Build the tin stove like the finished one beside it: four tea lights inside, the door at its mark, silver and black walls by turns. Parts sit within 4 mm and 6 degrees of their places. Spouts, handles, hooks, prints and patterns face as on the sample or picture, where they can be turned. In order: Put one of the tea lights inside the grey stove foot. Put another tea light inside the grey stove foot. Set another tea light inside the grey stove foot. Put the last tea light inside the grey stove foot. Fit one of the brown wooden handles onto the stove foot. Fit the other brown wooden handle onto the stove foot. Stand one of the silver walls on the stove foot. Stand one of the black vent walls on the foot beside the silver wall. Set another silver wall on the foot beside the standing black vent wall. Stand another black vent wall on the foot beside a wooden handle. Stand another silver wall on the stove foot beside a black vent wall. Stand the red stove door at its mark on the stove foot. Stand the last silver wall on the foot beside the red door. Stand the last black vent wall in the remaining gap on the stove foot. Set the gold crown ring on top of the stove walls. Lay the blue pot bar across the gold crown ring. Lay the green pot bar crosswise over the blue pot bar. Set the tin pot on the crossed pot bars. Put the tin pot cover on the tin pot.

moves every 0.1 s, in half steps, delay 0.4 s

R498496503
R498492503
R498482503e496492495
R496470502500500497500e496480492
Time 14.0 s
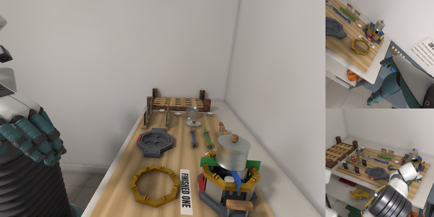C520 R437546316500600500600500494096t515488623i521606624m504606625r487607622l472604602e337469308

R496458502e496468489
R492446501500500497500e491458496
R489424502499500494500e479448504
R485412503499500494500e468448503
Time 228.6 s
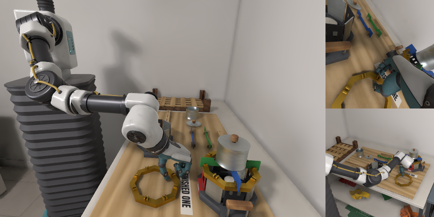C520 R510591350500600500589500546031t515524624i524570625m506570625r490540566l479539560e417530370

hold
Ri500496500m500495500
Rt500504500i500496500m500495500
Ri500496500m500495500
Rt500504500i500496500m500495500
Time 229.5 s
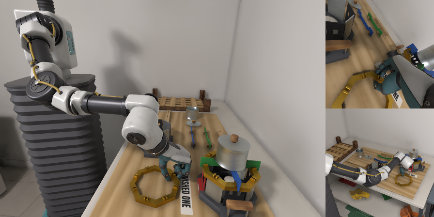C520 R509591350500600500589500546018t515529624i524564625m506562626r490540566l479539560e417531370

Rt500501499i500499500m500498499
Rt501510497i499496498m500493498r500500499l500500499
Rt502521493i498493497m499490496r500500497l500500497
Rt503527489i498489495m499488494
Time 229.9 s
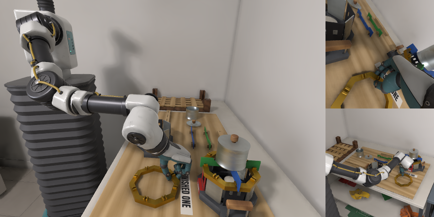C520 R510591350500600500589500546012t515532625i524559625m506558626r490540566l479539560e417531370

Rt503526490m499488494r500500497l501500497
Ri498489496r500500497l501501498
Rl501501498
Rr500500497l500500498
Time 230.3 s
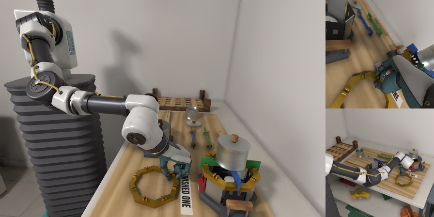C520 R509591350500600500589500546009t515533624i524558625m506557625r490540565l479539558e417531370

hold
Rr500501497l500500498
hold
hold
Rt502524490r500501498l500501498
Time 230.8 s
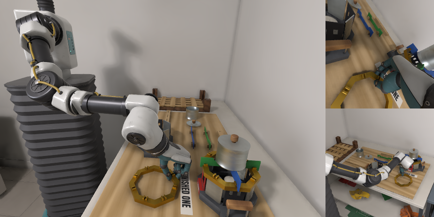C520 R509591350500600500589500546008t515534624i524558625m507557625r490540560l479540554e417531370

hold
R498484503
R498464503m499487494r499501499l500501499
R498436503
R496408505
R497400520499504502500
R497406540500510503500
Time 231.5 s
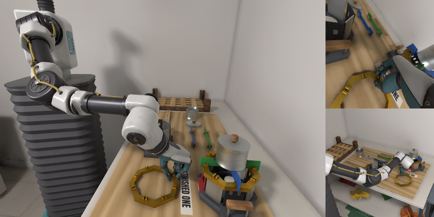C520 R510590351500600500589500546008t515534624i524558625m507557625r490542556l478541551e416530369

R496432568499520504500
R496456588501530506500
R497476603500536507500
R498484612500538507500
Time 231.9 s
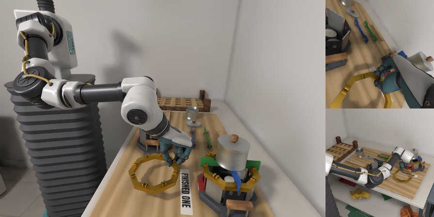C520 R510576351500600500589500545008t515534624i524558625m507557625r490542556l478542550e413526364

R497486616498538506500
R498486619498538506500
R498486612498538506500
R499488597501534506500
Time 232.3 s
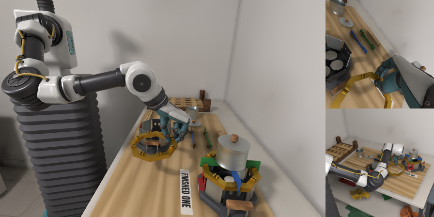C520 R509567367497600500596503529008t515534624i524557625m507557625r489542556l478542550e408528364

R497498573499526504500
R496516545
R497522520499504502500
hold
